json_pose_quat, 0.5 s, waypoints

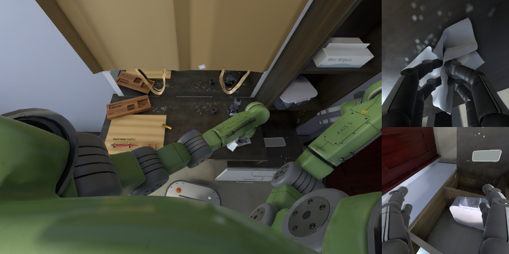R 513 -505 293, 39 -39 -84, -11 88 -46, 126, tips 18 -74 147, 18 74 147, -18 74 147, -18 -74 147. L 461 -178 23, 0 0 -100, -31 -95 0, 0, tips 18 4 147, 18 -11 147, -18 -7 147, -18 7 147. Base. Camera 95 11 778, 44 10 -89, 22 -98 0
{"right": {"position": [0.513, -0.505, 0.293], "rotation": [0.181, -0.099, 0.953, -0.221], "gripper": 0.126, "thumb": [0.018, -0.074, 0.147], "index": [0.018, 0.074, 0.147], "middle": [-0.018, 0.074, 0.147], "ring": [-0.018, -0.074, 0.147]}, "left": {"position": [0.461, -0.178, 0.023], "rotation": [0.002, -0.987, 0.158, 0.000], "gripper": 0.000, "thumb": [0.018, 0.004, 0.147], "index": [0.018, -0.011, 0.147], "middle": [-0.018, -0.007, 0.147], "ring": [-0.018, 0.007, 0.147]}, "base": [0.000, 0.000, 0.000]}

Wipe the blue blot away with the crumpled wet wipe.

{"right": {"position": [0.512, -0.505, 0.294], "rotation": [0.181, -0.099, 0.953, -0.222]}, "left": {"position": [0.435, -0.080, 0.047], "rotation": [0.001, -0.988, 0.158, -0.001], "thumb": [0.018, -0.024, 0.128], "index": [0.018, 0.027, 0.121], "middle": [-0.018, 0.031, 0.119], "ring": [-0.018, -0.031, 0.119]}}
